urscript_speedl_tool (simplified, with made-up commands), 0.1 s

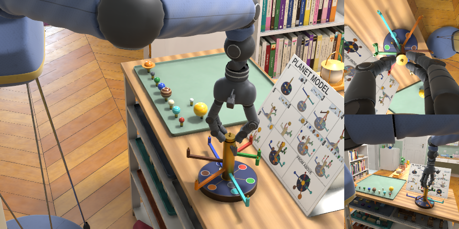R 152 875 1291, -4 100 1, -95 -4 30, 23, tips 0 -25 177, 15 20 177, -15 22 178. Base. Camera 1047, 0 53 85, 100 1 0

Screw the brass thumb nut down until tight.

speedl(in_tool([0.000, 0.000, 0.000, 0.00, 0.00, 0.00]), a=5)
rq_move(202)
set_thumb([0.000, -0.026, -0.009])
set_index([0.000, 0.038, 0.000])
set_middle([0.000, 0.018, 0.000])
set_base([0.000, 0.000, 0.00])
